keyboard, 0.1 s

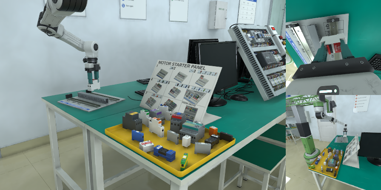R -328 307 1479, 0 100 0, 55 0 83, 44. Base. Camera 418, 0 26 96, 100 0 0

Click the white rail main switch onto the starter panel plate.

> a7 f6 w7 e1 x10
